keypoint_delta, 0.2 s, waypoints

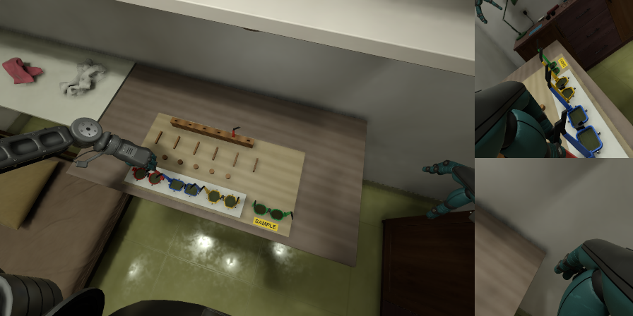R 477 481 99, 0 100 0, 30 0 96, 96, tips 15 -12 123, 21 106 124, 4 106 125, -13 107 122. L -310 671 222, 10 99 0, -96 10 25, 0, tips 16 -41 125, 16 -56 125, 6 -45 64, -10 -43 57. Base. Head 17 69. Camera 822, 0 93 36, 100 0 0

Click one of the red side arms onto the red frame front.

Rt500500500 L499504498496500501504500498t502491497i501508497m500500500r500500500
